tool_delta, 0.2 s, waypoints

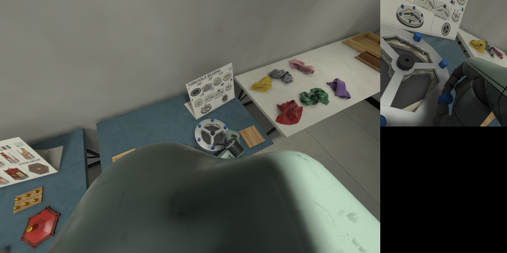R 260 842 322, 5 100 2, 36 -4 93, 6, tips 22 38 127, 26 72 130, 8 54 76, -13 52 67. Base. Camera 1678, 0 89 46, 100 0 0

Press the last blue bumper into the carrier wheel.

R501500506500501500494t502514494i502486493m500500500r500500500 B500500500
